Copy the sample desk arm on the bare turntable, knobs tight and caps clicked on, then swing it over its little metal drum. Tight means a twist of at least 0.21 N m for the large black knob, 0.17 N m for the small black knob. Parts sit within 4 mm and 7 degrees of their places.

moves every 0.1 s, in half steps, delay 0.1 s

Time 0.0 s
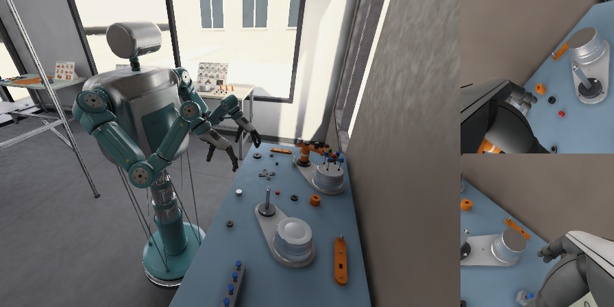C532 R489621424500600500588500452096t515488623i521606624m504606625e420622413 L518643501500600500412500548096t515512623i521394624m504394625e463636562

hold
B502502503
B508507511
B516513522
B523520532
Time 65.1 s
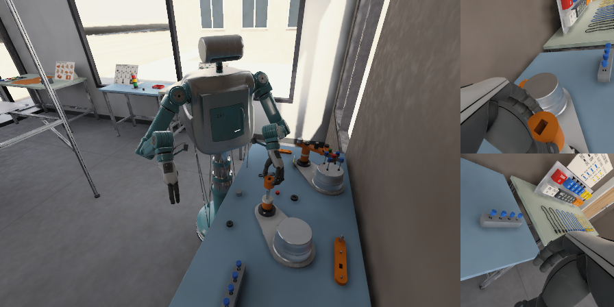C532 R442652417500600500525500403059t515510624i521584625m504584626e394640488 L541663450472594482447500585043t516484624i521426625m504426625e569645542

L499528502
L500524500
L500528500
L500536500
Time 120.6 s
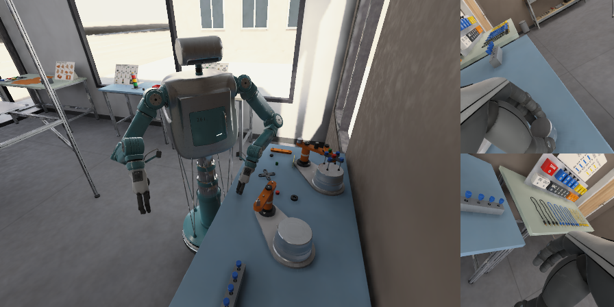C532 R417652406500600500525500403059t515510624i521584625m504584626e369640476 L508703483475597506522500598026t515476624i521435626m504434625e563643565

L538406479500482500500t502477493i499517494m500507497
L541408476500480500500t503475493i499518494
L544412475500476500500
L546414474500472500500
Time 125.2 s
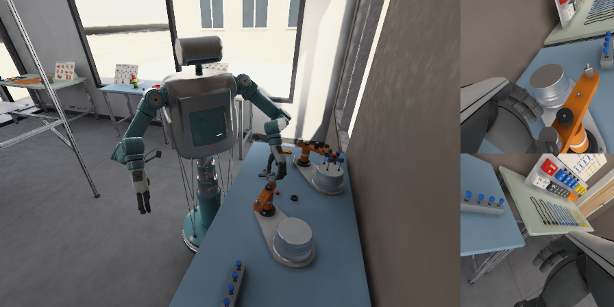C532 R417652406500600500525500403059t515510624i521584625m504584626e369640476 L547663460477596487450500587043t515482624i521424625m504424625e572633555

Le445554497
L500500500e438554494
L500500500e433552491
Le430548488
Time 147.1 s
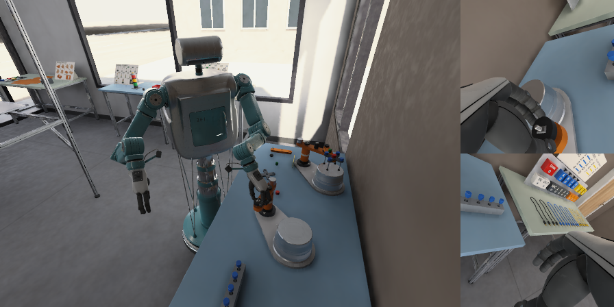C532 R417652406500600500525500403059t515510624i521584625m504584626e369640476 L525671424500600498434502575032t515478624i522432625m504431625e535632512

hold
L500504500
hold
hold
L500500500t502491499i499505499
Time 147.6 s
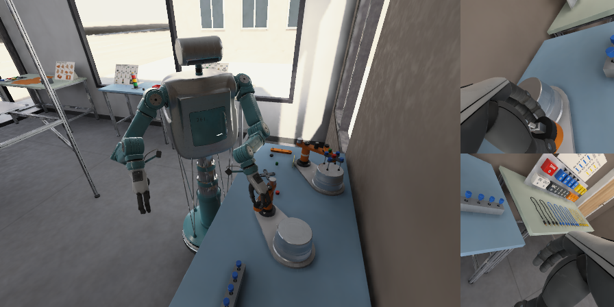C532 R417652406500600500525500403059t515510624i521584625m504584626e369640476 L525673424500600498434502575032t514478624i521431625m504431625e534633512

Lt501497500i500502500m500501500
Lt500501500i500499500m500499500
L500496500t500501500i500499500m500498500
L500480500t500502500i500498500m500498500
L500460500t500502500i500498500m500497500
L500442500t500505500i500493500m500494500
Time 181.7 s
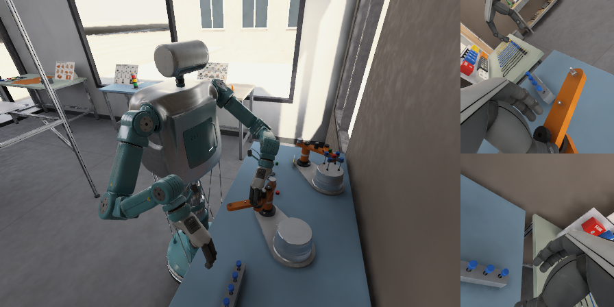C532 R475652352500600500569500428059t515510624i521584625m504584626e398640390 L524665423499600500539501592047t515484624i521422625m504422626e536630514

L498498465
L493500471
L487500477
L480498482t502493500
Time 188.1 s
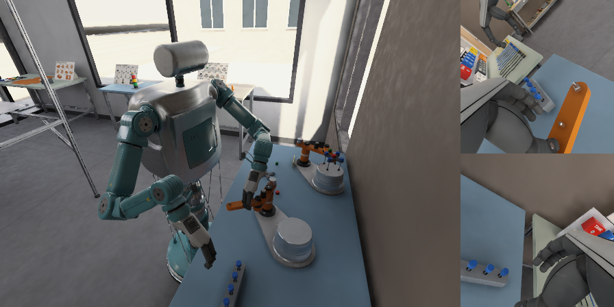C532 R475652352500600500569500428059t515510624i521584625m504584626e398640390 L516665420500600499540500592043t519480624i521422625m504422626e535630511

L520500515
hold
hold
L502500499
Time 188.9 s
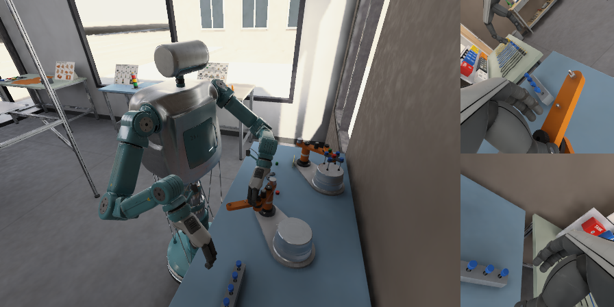C532 R475652352500600500569500428059t515510624i521584625m504584626e398640390 L522665424500600500539500592047t516484624i521422625m504422626e537629515

L508500466
L498500465
L493498471
L487498477t500494500
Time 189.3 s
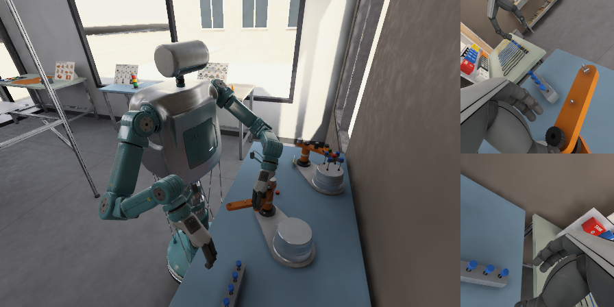C532 R475652352500600500569500428059t515510624i521584625m504584626e399640390 L525665418499600500539500592053t515490624i521422625m504422626e536627510

L480500482t502492500
L472500487t503489500
L465500495t506488500
L456500506t509489500
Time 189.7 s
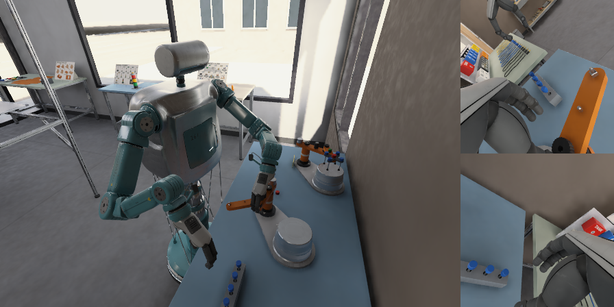C532 R475652352500600500569500428059t515510624i521584625m504584626e399640390 L523665415500600500540500592053t508490624i521422625m504422626e534627506

L454500517t512493501
L469502533t515498501
L499500542t504503501
L521502539t498505500
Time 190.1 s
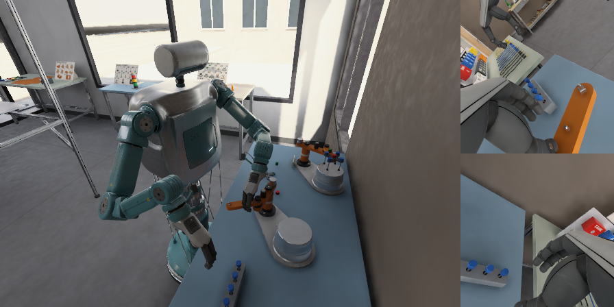C532 R475652352500600500569500428059t515510624i521584625m504584626e398640390 L516665417500600500540500592042t518479624i521422625m504422626e534629509

L534500528t496506500
L539500512
L539500497
L527500479
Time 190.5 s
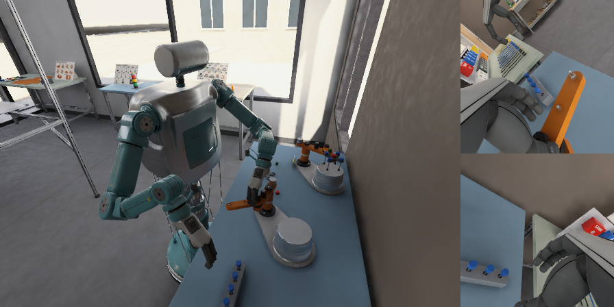C532 R475652352500600500569500428059t515510624i521584625m504584626e398640390 L521665423500600499539501592047t516484624i521422625m504422626e537630515

L510500464
L500500464
L493498471
L487498477t500495500
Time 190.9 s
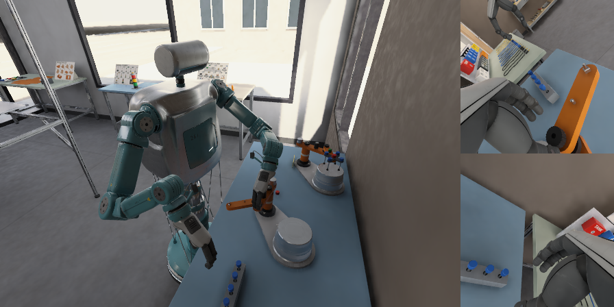C532 R475652352500600500569500428059t515510624i521584625m504584626e399640390 L525665418499600500539500592052t515489624i521422625m504422626e536627510

L479500483t502493500
L472500487t503491500
L465500495t506489500
L458500506t508491500
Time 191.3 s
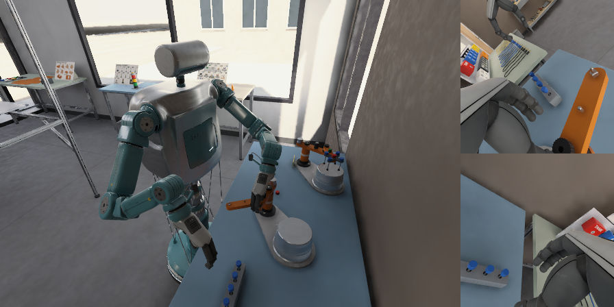C532 R475652352500600500569500428059t515510624i521584625m504584626e399640390 L524665415500600500540500592054t509491624i521422625m504422626e534627506

L454500517t512493500
L469502533t515499501
L499500542t503503501
L521502539t498505501
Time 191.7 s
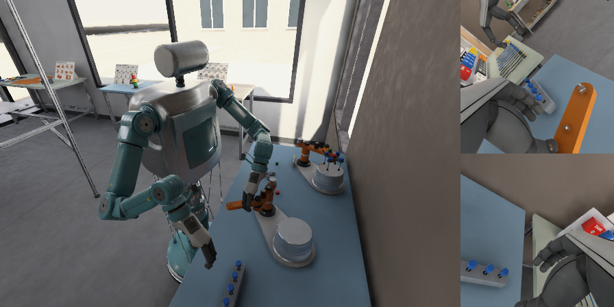C532 R475652352500600500569500428059t515510624i521584625m504584626e398640390 L516665417500600500540500592042t518479624i521422625m504422626e534629509

L534500528
L539500512t497503500
L539500497
L527500479
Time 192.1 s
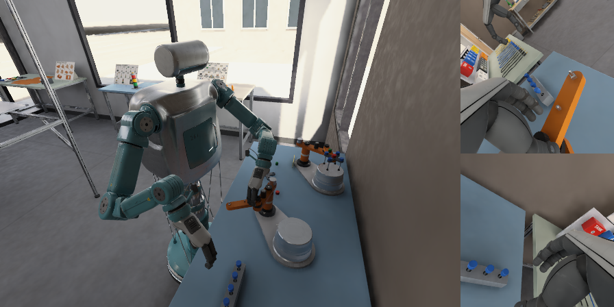C532 R475652352500600500569500428059t515510624i521584625m504584626e398640390 L522665423500600499539501592047t516484625i521422625m504422626e536630515

L510500464
L500500464
L493498471
L487498477t500495500
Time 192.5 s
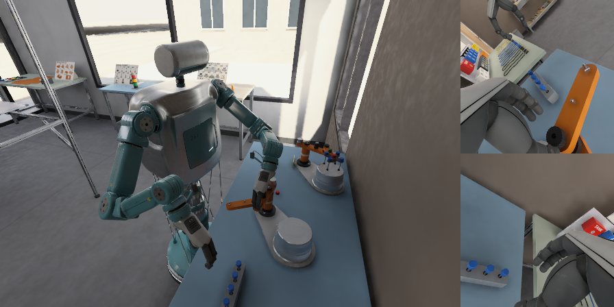C532 R475652352500600500569500428059t515510624i521584625m504584626e399640390 L525665418499600500539500592052t515489625i521422625m504422626e536628510

L479500483t502494499
L473500489t504492499
L466500496t506491500
L458500506t509493500
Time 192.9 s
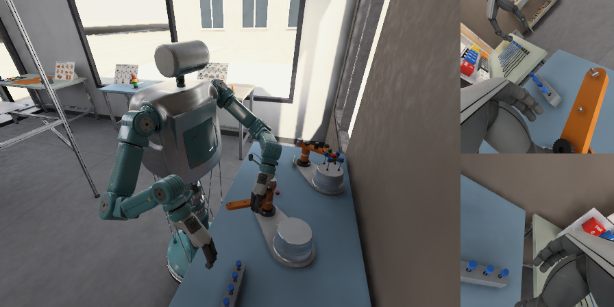C532 R475652352500600500569500428059t515510624i521584625m504584626e399640390 L523665414500600500540500592050t509487624i521422625m504422626e534627506

L454500517t512495501e499508513
L468500534t514500501
L498500540t503503501
L520504537t498504500
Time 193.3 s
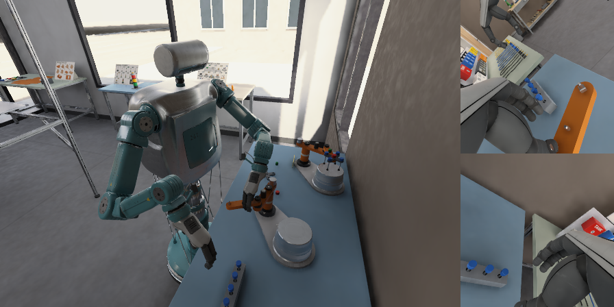C532 R475652352500600500569500428059t515510624i521584625m504584626e398640390 L516665417500600499540501592043t518480624i521422625m504422626e534629509

L529502529t496504500
L521498517
hold
hold
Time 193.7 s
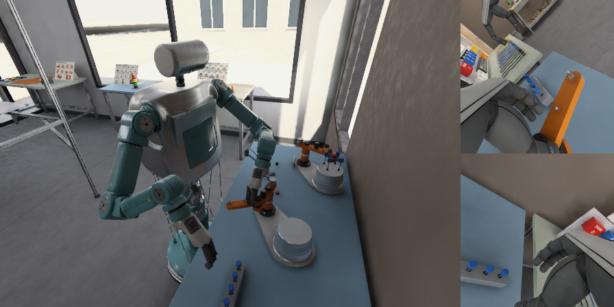C532 R475652352500600500569500428059t515510624i521584625m504584626e398640390 L520665424500600500539501592047t516484624i521422625m504422626e537629515

hold
L519500496
L534500494
L527500479
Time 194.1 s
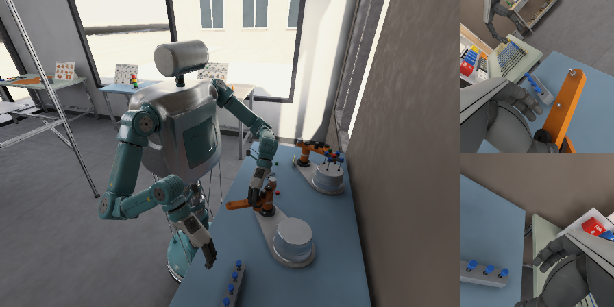C532 R475652352500600500569500428059t515510624i521584625m504584626e398640390 L522665424500600500540500592047t515484624i521422625m504422626e537629515

L511502466
L498500465
L493500471
L485500479
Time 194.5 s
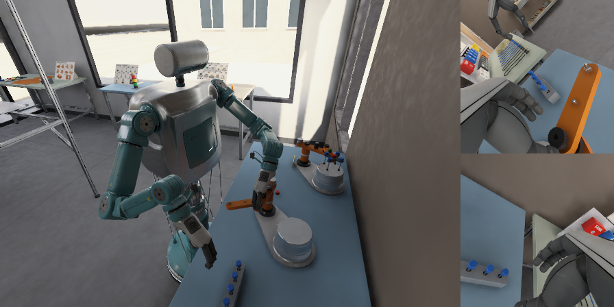C532 R475652352500600500569500428059t515510624i521584625m504584626e398640390 L525665418499600500539500592052t514489624i521422625m504422626e536627510

L479500483t502494500
L472498490t504492500
L466498496t507491500
L458500506t508493501
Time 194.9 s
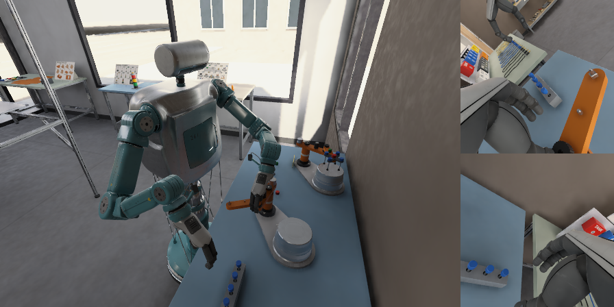C532 R475652352500600500569500428059t515510624i521584625m504584626e398640390 L522665414500600499540500592049t508486624i521422625m504422626e534626507

L454502517t512495501
L466502532t517498502
L498500543t506503500
L521502539t499504500
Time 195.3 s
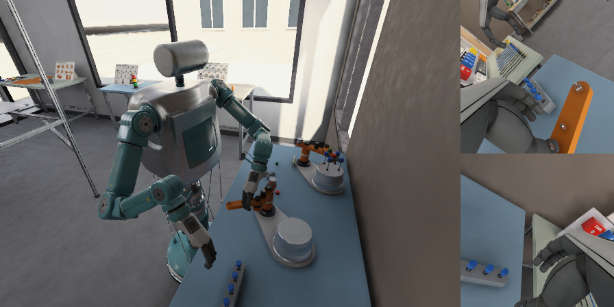C532 R475652352500600500569500428059t515510624i521584625m504584626e398640390 L516665418500600500540500592043t518480624i521422625m504422626e534629509

L534502528t496504500
L541500513
L541498496
L529498478
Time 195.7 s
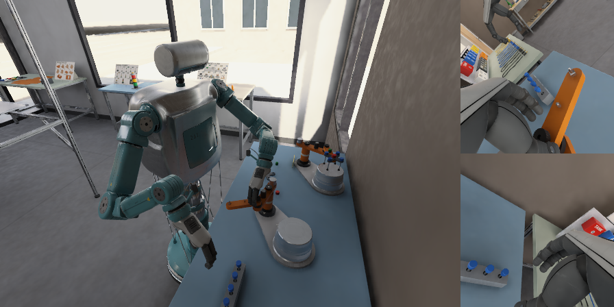C532 R475652352500600500569500428059t515510624i521584625m504584626e398640390 L522665424500600500539501592047t516484625i521422625m504422626e537629515

L510500464
L498500465
L493500471
L485500479
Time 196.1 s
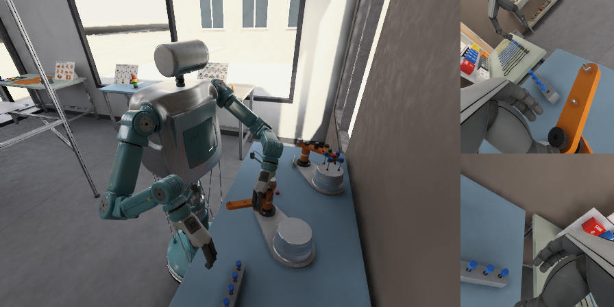C532 R475652352500600500569500428059t515510624i521584625m504584626e398640390 L525665418499600500539500592051t515488625i521422625m504422626e536627510

L479500483t501494499
L472500490t503492499
L466498496t506491500
L458500506t508493500
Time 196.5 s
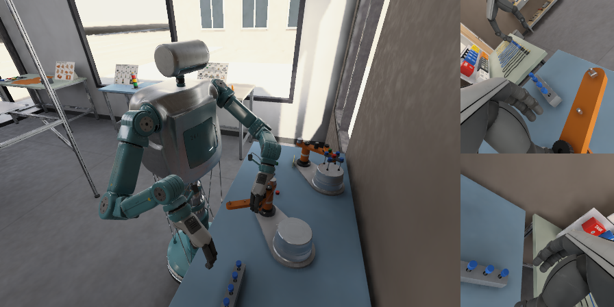C532 R475652352500600500569500428059t515510624i521584625m504584626e398640390 L522665415500600499540500592049t508486623i521422625m504422626e534627507

L452500515t512494501
L464500532t517496501
L496500544t511503501
L521502539t500504500
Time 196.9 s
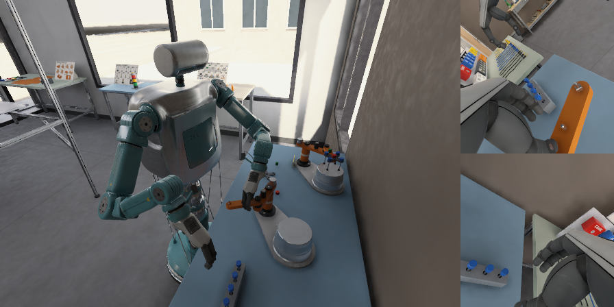C532 R475652352500600500569500428059t515510624i521584625m504584626e398640390 L516665418500600500540500592042t517479624i521422625m504422626e534629509

L534502528t496505500
L539500512
L539500497
L527500479
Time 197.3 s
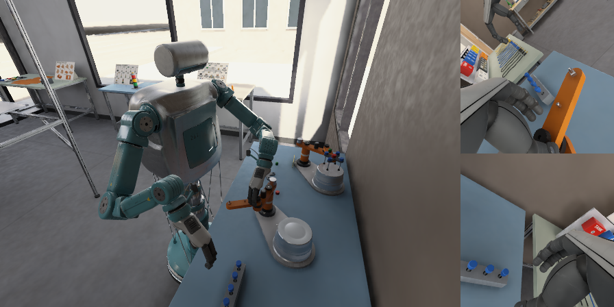C532 R475652352500600500569500428059t515510624i521584625m504584626e398640390 L523665424500600500539501592047t516484624i521422625m504422626e537629515

L511500466
L498500465
L493498471
L487498477
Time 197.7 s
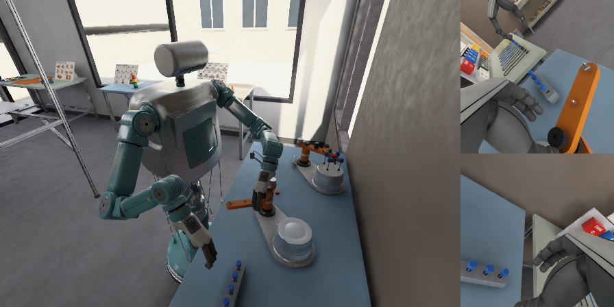C532 R475652352500600500569500428059t515510624i521584625m504584626e398640390 L525665418499600500539500592052t514489624i521422625m504422626e536627510

L479500483t502494501
L473500489t503492501
L466500496t506490501
L456500506t510490500e499506506
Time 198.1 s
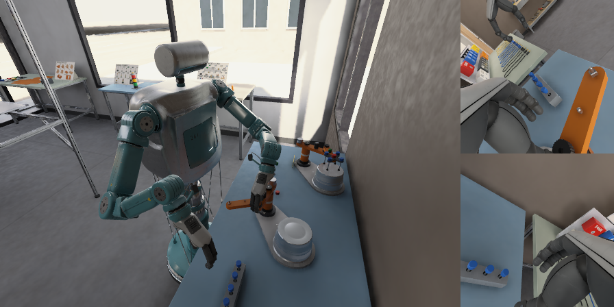C532 R475652352500600500569500428059t515510624i521584625m504584626e398640390 L522665415500600499540500592051t508488624i521422625m504422626e534627507

L454502517t512493500
L464500532t518495501
L493500543t513502501
L521500539t500504500
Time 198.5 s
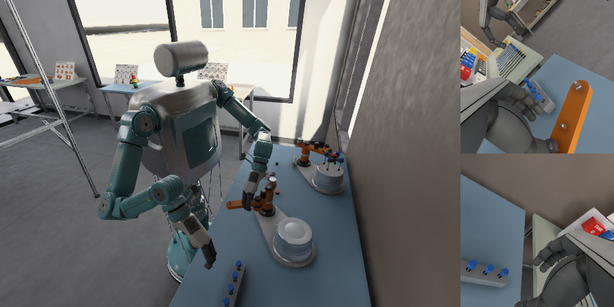C532 R475652352500600500569500428059t515510624i521584625m504584626e398640390 L515665419500600499540501592042t518479624i521422625m504422626e534628509

L532502529t496505500
L521502517
hold
hold
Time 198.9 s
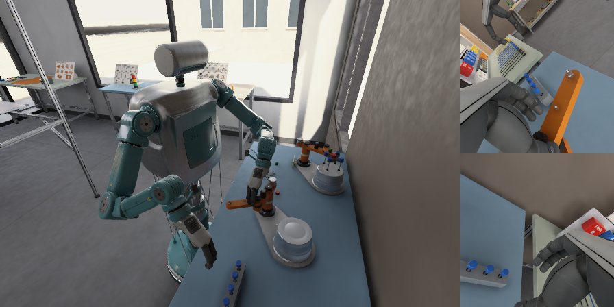C532 R475652352500600500569500428059t515510624i521584625m504584626e398640390 L520665424500600500539501592047t516484624i521422625m504422626e537629516

Lt499501500
L503500498
L517498496
L530498491
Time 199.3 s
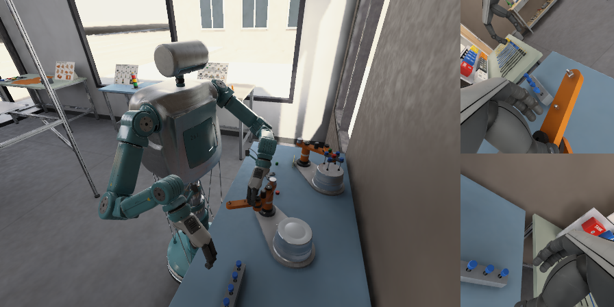C532 R475652352500600500569500428059t515510624i521584625m504584626e398640390 L521665424500600500539500592047t515485624i521422625m504422626e537629516

L526500478
L510502464
L497500463
L493500471
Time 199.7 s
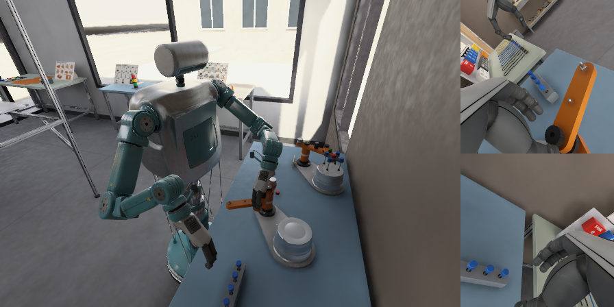C532 R475652352500600500569500428059t515510624i521584625m504584626e398640390 L525665419499600500539500592051t514488624i521422625m504422626e537627511

L485500479t501495500
L479498483t502493500
L472498487t504491500
L465498495t507490500
